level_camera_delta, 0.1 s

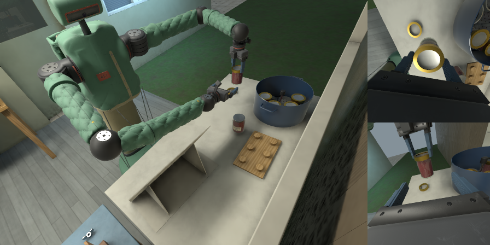R 156 630 896, 61 14 78, 78 1 -62, 110. L 244 603 1036, 0 100 0, 44 0 -90, 71. Base. Camera 1621, -10 70 71, 99 14 0

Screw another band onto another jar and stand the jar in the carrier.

R535500536500501500501 L489478467499454500490
